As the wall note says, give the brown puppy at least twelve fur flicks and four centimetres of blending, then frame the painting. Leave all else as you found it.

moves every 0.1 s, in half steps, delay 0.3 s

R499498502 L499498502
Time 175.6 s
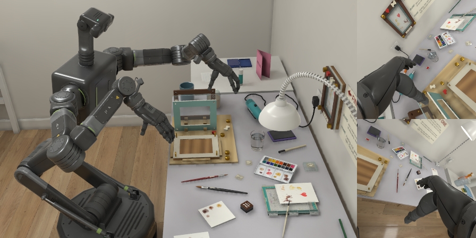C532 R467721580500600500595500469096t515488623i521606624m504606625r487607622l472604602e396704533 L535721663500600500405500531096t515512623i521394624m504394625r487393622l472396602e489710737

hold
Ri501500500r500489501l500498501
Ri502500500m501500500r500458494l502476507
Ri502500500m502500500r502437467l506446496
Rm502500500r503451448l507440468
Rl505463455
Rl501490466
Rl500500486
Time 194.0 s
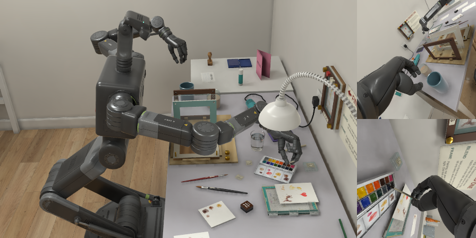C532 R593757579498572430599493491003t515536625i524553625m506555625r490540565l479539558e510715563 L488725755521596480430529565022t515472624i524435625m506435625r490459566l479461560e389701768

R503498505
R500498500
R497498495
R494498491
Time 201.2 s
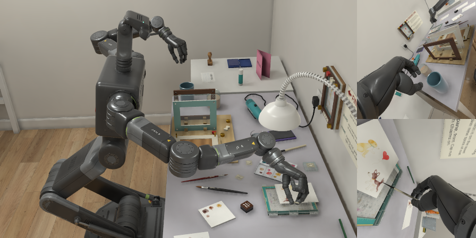C532 R585758526494572431599493484003t515536625i524553625m506555625r490540565l479539558e492715533 L488725755521596480430529565022t515472624i524435625m506435625r490459566l479461560e389700768

R495498515
R494504510
R496508499
R498506490e495496495
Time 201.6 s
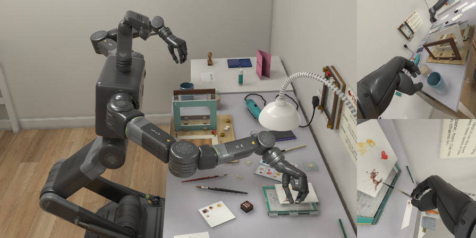C532 R585757526494572431599493485003t515536625i524553625m506555625r490540565l479539558e492714533 L487725755521596480430529565022t515472624i524435625m506435625r490459566l479461560e389700768

R498500490e497492495
R498492492
R500488500
R505484523
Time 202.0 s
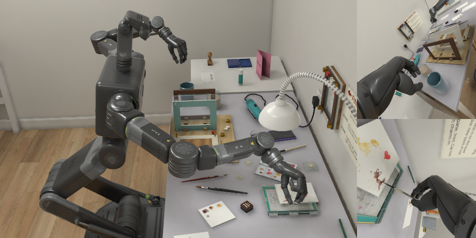C532 R584759526494572431599493485003t515536625i524553625m506555625r490540565l479539558e491714532 L488725755521596480430529565022t515472624i524435625m506435625r490459566l479461560e389700768

R508486545
R507492537
hold
hold
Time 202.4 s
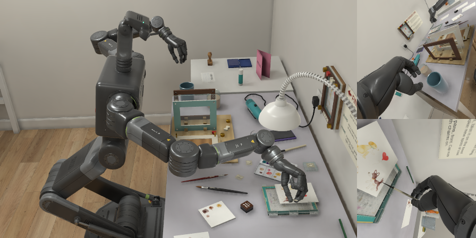C532 R585756528494572431599493485003t515536625i524553625m506555625r490540565l479539558e492713532 L487725754522596480430529565022t515472624i524435625m506435625r490459566l479461560e389701768

hold
R500498498
hold
hold
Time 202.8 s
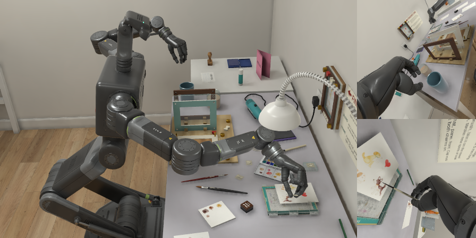C532 R586756532494572431599493485003t515536625i524553625m506555625r490540565l479539558e494713535 L488725755521596480430529565022t515472624i524435625m506435625r490459566l479461560e389701768

hold
hold
R500506500
R500512502
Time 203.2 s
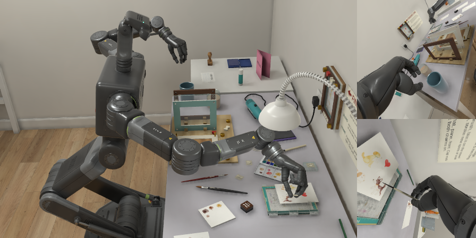C532 R586756532494572431599493484003t515536625i524553625m506555625r490540565l479539558e494713535 L488725755521596480430529565022t515472624i524435625m506435625r490459566l479461560e389701768

R500514498
R499508494
R500504490
R500500490
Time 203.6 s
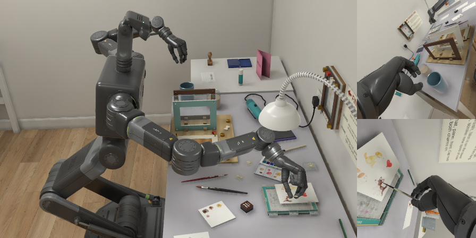C532 R586757532494572431599493485003t515536625i524553625m506555625r490540565l479539558e494714535 L488725755521596480430529565022t515472624i524435625m506435625r490459566l479461560e389701768

R500494492
R499490496
R495492505
R493498512
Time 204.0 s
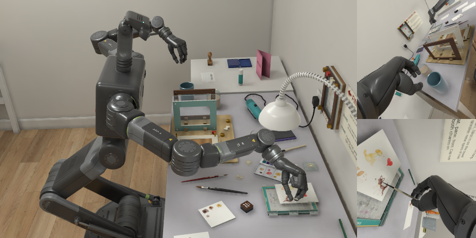C532 R586758530494572431599493485003t515536625i524553625m506555625r490540565l479539558e494714535 L488725755521596480430529565022t515472624i524435625m506435625r490459566l479461560e389701768

R494504508
R498506499
R500504490
R500500490
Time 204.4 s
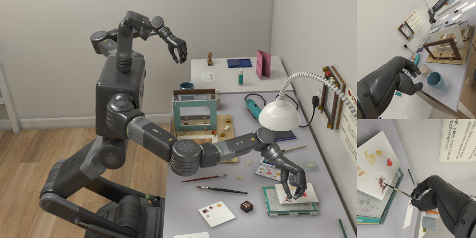C532 R585757532494572431599493485003t515536625i524553625m506555625r490540565l479539558e493714534 L487725755521596480430529565022t515472624i524435625m506435625r490459566l479461560e389701768

R500494492
R499490496
R494492501
R488498503
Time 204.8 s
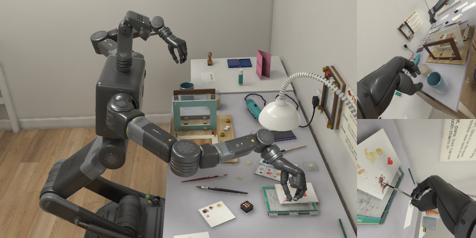C532 R585758530494572431599493484003t515536625i524553625m506555625r490540565l479539558e493715534 L488725755521596480430529565022t515472624i524435625m506435625r490459566l479461560e389701768

R492504500
R497506495
R505504495
R509502496
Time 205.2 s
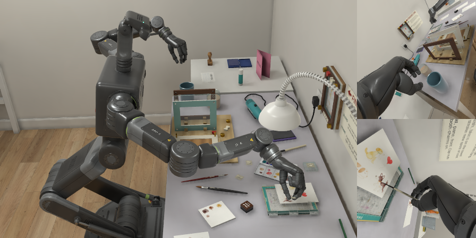C532 R584757531494572431599493485003t515536625i524553625m506555625r490540565l479539558e492714533 L488725755521596480430529565022t515472624i524435625m506435625r490459566l479461560e389701768

R508496500
R502490500
R494492499
R489498498
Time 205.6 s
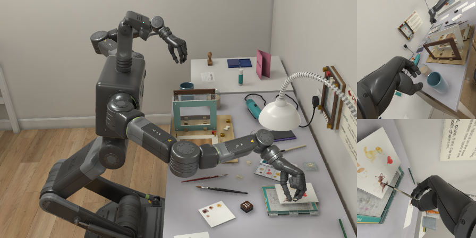C532 R585758530494572431599493484003t515536625i524553625m506555625r490540565l479539558e492715533 L488725755521596480430529565022t515472624i524435625m506435625r490459566l479461560e389701768

R491504496
R496506493e497496497
R505504495e502494501
R510500498
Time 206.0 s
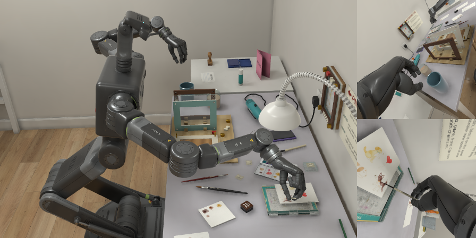C532 R584757530494572431599493485003t515536625i524553625m506555625r490540565l479539558e492714533 L487725755521596480430529565022t515472624i524435625m506435625r490459566l479461560e389701768

R509494502
R504490501
R496492499
R487498497
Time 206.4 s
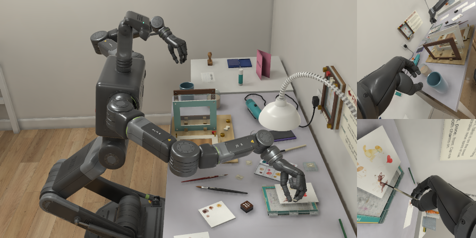C532 R584758529494572431599493485003t515536625i524553625m506555625r490540565l479539558e492714533 L487725755521596480430529565022t515472624i524435625m506435625r490459566l479461560e389701768

R488504493
R496508493
R505504495
R510500498
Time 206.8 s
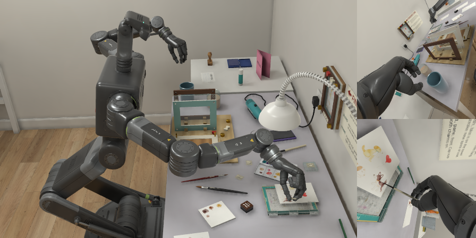C532 R584757529494572431599493484003t515536625i524553625m506555625r490540565l479539558e492713533 L488725755521596480430529565022t515472624i524435625m506435625r490459566l479461560e389701768

R509494502
R504490501
R496492499
R489498496
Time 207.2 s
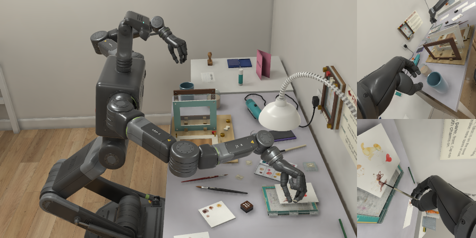C532 R585758528494572431599493484003t515536625i524553625m506555625r490540565l479539558e492714533 L488725755521596480430529565022t515472624i524435625m506435625r490459566l479461560e389701768

R490504494
R496506493
R505504495
R510500498
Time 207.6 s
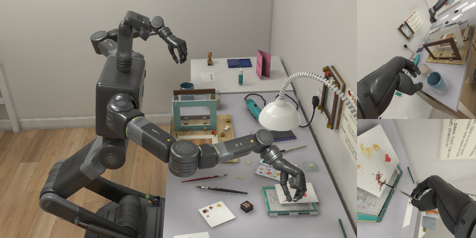C532 R584757528494572431599493485003t515536625i524553625m506555625r490540565l479539558e492714533 L487725755521596480430529565022t515472624i524435625m506435625r490459566l479461560e389701768

R509494502
R505490503
R495486497
R486486493
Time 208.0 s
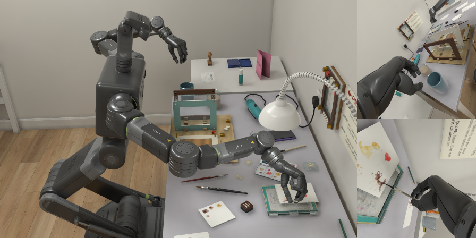C532 R585758528494572431599493484003t515536625i524553625m506555625r490540565l479539558e492714533 L488725755521596480430529565022t515472624i524435625m506435625r490459566l479461560e389701768

R488490493
hold
hold
hold
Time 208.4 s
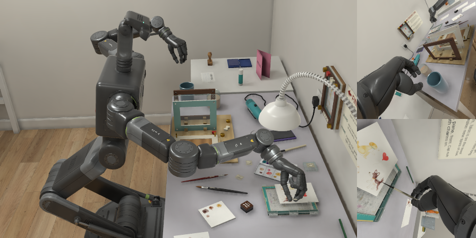C532 R584756527494572431599493485003t515536625i524553625m506555625r490540565l479539558e491713532 L488725755521596480430529565022t515472624i524435625m506435625r490459566l479461560e389701768

hold
hold
R498506500
R498514500
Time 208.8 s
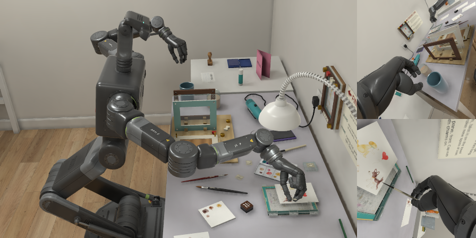C532 R584756527494572431599493485003t515536625i524553625m506555625r490540565l479539558e491713532 L488725755521596480430529565022t515472624i524435625m506435625r490459566l479461560e389701768

R500514498
R501508494
R500504492
R500500490
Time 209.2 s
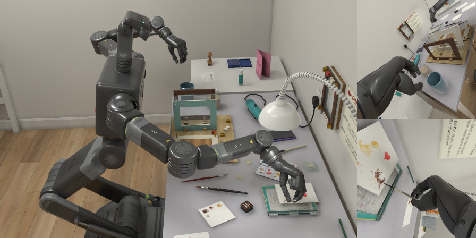C532 R583757527494572431599493484003t515536625i524553625m506555625r490540565l479539558e491714532 L487725755521596480430529565022t515472624i524435625m506435625r490459566l479461560e389701768

R500494492
R499490496
R495492505
R493498512
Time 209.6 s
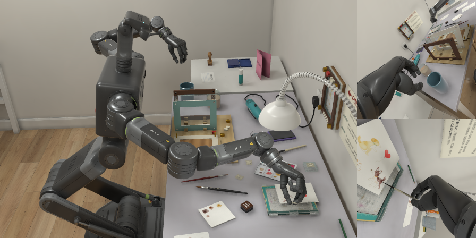C532 R583758526494572431599493485003t515536625i524553625m506555625r490540565l479539558e491714532 L488725755521596480430529565022t515472624i524435625m506435625r490459566l479461560e389701768

R496504507
R497506497
R498504490
R498502490
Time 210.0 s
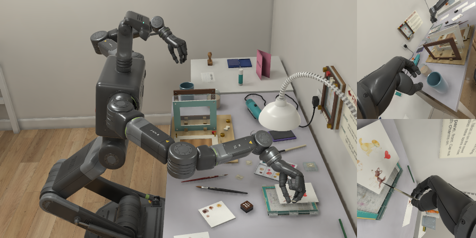C532 R583758527494572431599493485003t515536625i524553625m506555625r490540565l479539558e490714531 L487725755521596480430529565022t515472624i524435625m506435625r490459566l479461560e389701768

R501496494
R500490498
R497492507
R494498512e500494500
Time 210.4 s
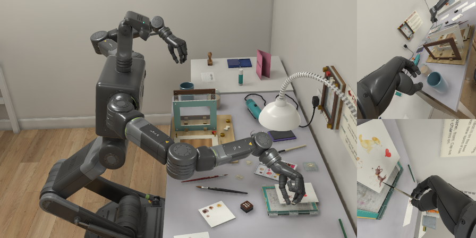C532 R582758526494572431599493484003t515536625i524553625m506555625r490540565l479539558e490715531 L487725755521596480430529565022t515472624i524435625m506435625r490459566l479461560e389701768

R496504507e500494500
R498504499
R498504492
R500500490
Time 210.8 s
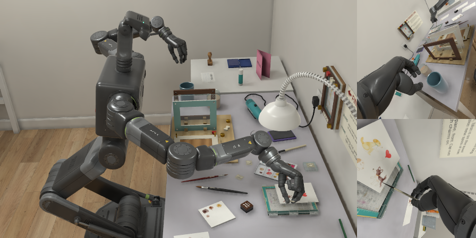C532 R582758527494572431599493485003t515536625i524553625m506555625r490540565l479539558e490714531 L487725755522596480430529565022t515472624i524435625m506435625r490459566l479461560e389701768

R500494492
R500490498
R497492507
R494500512
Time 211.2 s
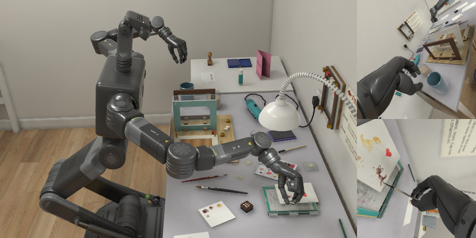C532 R582758526494572431599493484003t515536625i524553625m506555625r490540565l479539558e490714530 L488725755521596480430529565022t515472624i524435625m506435625r490459566l479461560e389701768

R495504505
R497506497
R500504490
R500502490
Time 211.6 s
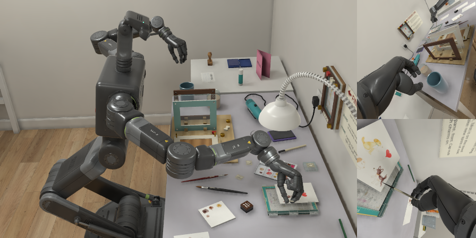C532 R581758527494572431599493485003t515536625i524553625m506555625r490540565l479539558e489713530 L487725755521596480430529565022t515472624i524435625m506435625r490459566l479461560e389701768

R500494492
R500490498
R497492505
R494498508
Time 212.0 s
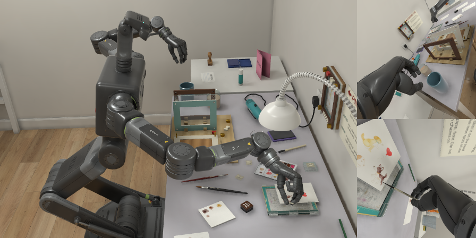C532 R581758526494572431599493485003t515536625i524553625m506555625r490540565l479539558e489714530 L488725755521596480430529565022t515472624i524435625m506435625r490459566l479461560e389701768

R495504503
R497506497
R502506491
R504502489
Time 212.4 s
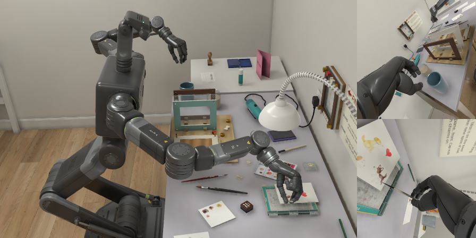C532 R580757527494572431599493485003t515536625i524553625m506555625r490540565l479539558e489713530 L487725755521596480430529565022t515472624i524435625m506435625r490459566l479461560e389701768

R503494493
R500490498
R495492505
R492498508
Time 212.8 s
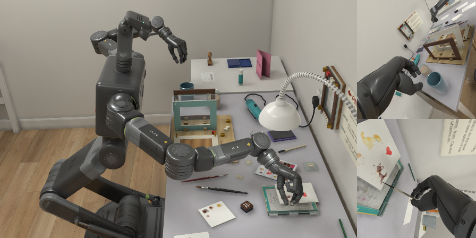C532 R581759525494572431599493484003t515536625i524553625m506555625r490540565l479539558e489714530 L487725755521596480430529565022t515472624i524435625m506435625r490459566l479461560e389701768

R493504504
R495506495
R498506490
R498500490
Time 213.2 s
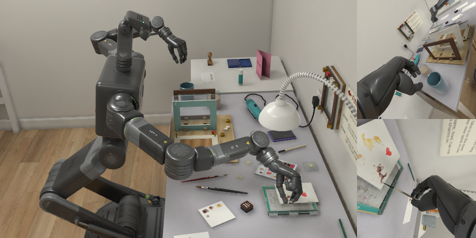C532 R580758526494572431599493484003t515536625i524553625m506555625r490540565l479539558e488714529 L487725755521596480430529565022t515472624i524435625m506435625r490459566l479461560e389701768

R497494495
R498490499
R501486504
R502486508
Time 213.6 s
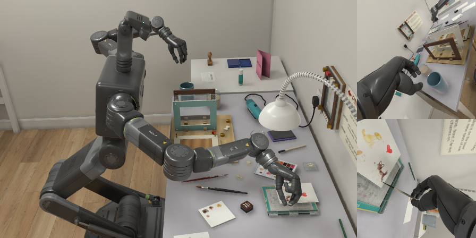C532 R579758525494572431599493484003t515536625i524553625m506555625r490540565l479539558e487714529 L487725755521596480430529565022t515472624i524435625m506435625r490459566l479461560e389701768

R502490508
hold
hold
hold
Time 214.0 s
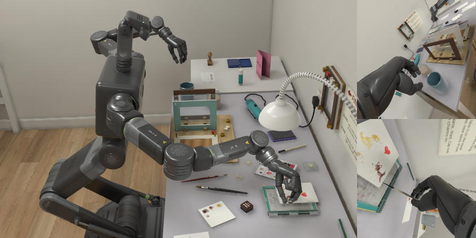C532 R579756526494572431599493484003t515536625i524553625m506555625r490540565l479539558e488713528 L487725755522596480430529565022t515472624i524435625m506435625r490459566l479461560e389701768

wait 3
R500446500
R501394504e499456496
R498378527502498500500e507448503
R493404559500496500500e515460513
R491444594500492500500e526480525
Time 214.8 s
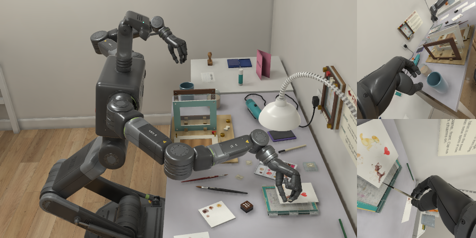C532 R579753526494572431599494485003t515536625i524553625m506555625r490540565l479539558e488712528 L488725755521596480430529565022t515472624i524435625m506435625r490459566l479461560e389701768

R489476620500492500500e535492535
R486496628500492500500e541498544
R487500632500490500500e545500551
R487500630500490500500e546500559
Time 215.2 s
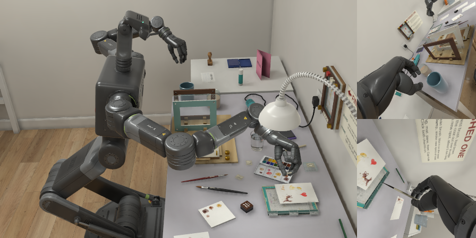C532 R579732537497572431599493488003t515536625i524553625m506555625r490540565l479539558e491704531 L487725755522596480430529565022t515472624i524435625m506435625r490459566l479461560e388700768

R487500630500490500500e546500567
R487498630500490500500e546498574
R487500630500492502500e543498578
R486500628500492502500e540500583
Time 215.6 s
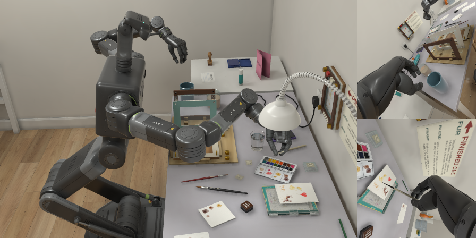C532 R577732565502572431600493495003t515536625i524553625m506555625r490540565l479539558e499704541 L488725755521596480430529565022t515472624i524435625m506435625r490459566l479461560e389701768

R488500626500490500500e534500587
R488508626500490500500e532504593
R488520616500492500500e525510591
R490540580502494500500e515520564
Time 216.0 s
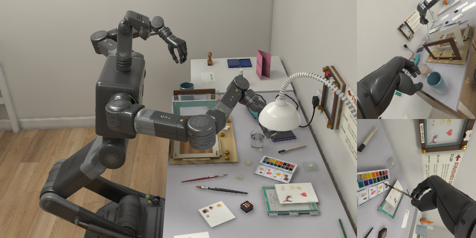C532 R575732593506572431600493501003t515536625i524553625m506555625r490540565l479539558e509703557 L488725755521596480430529565022t515472624i524435625m506435625r490459566l479461560e388700768

R495558540502496500500
R498570509
R496570499
R487544497
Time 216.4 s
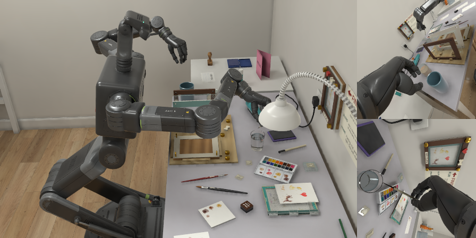C532 R573737616510572431599493507003t515536625i524553625m506555625r490540565l479539558e514705574 L488725755521596480430529565022t515472624i524435625m506435625r490459566l479461560e389700768

R478516495
R493498497
R516496500
R531498503
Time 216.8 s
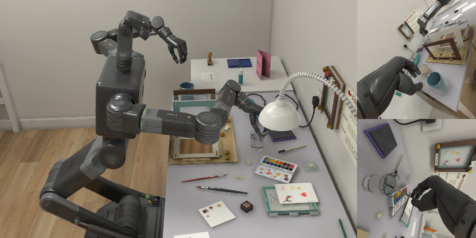C532 R572749618510572431599493508003t515536625i524553625m506555625r490540565l479539558e514713575 L488725755521596480430529565022t515472624i524435625m506435625r490459566l479461560e388700768

R530498503
R506498501
R480498494
R467498491e498496484
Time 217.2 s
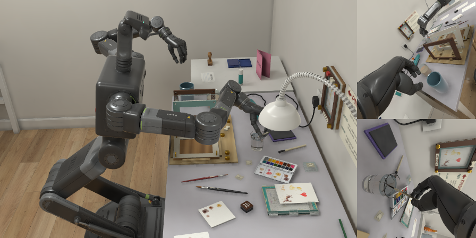C532 R573750618511572431599493508003t515536625i524553625m506555625r490540565l479539558e514713576 L487725755522596480430529565022t515472624i524435625m506435625r490459566l479461560e388700768

R470498493
R493498497
R517500502
R531498503
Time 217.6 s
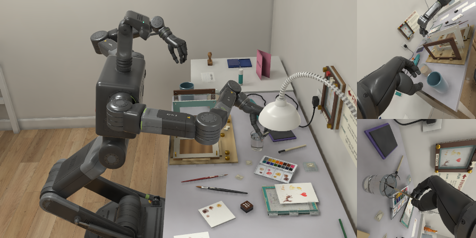C532 R572750618511572432599493508003t515536625i524553625m506555625r490540565l479539558e514713575 L488725755521596480430529565022t515472624i524435625m506435625r490459566l479461560e389700768

R530498503
R506498499
R480498494
R467498491
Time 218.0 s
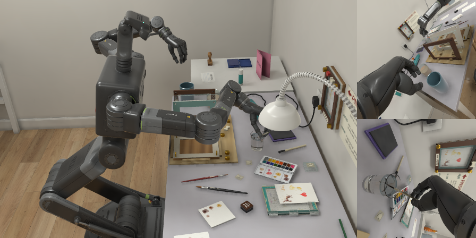C532 R574750618510572431599493508003t515536625i524553625m506555625r490540565l479539558e514713576 L488725755521596480430529565022t515472624i524435625m506435625r490459566l479461560e389701768

R470498493
R491498498
R517500502
R532500505
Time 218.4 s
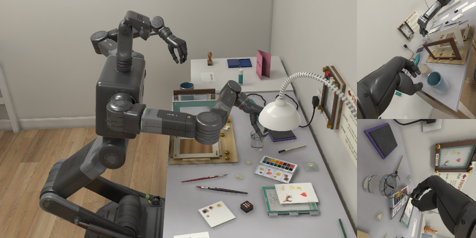C532 R572750617511572431599493508003t515536625i524553625m506555625r490540565l479539558e514713575 L488725755521596480430529565022t515472624i524435625m506435625r490459566l479461560e389701768

R530498503
R506496499
R483498496
R480498494
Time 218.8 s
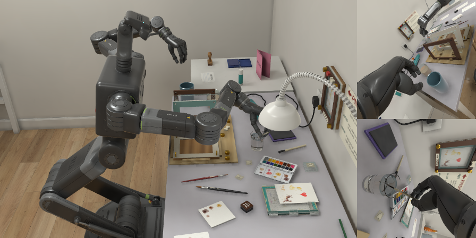C532 R574750618510572431599493508003t515536625i524553625m506555625r490540565l479539558e514713576 L488725755521596480430529565022t515472624i524435625m506435625r490459566l479461560e389701768

hold
hold
hold
R498462499e503472503
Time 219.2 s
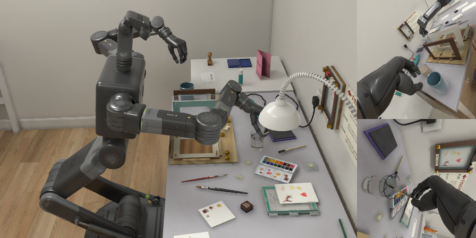C532 R573750618511572431599493508003t515536625i524553625m506555625r490540565l479539558e514713575 L488725755521596480430529565022t515472624i524435625m506435625r490459566l479461560e389701768

R497424495
R486410475500502500500
R470426449500506500500
R454454418500510500500e483460426
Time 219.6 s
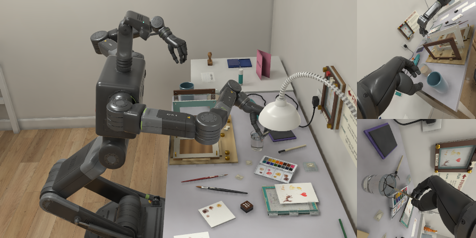C532 R573748618510572431599493508003t515536625i524553625m506555625r490540565l479539558e514712575 L488725755521596480430529565022t515472624i524435625m506435625r490459566l479461560e388700768

R443480394500512500500e470442406
R436496383500514500500e456426397
R434498384500514500500e447428403
R432500384500514502500e441456405
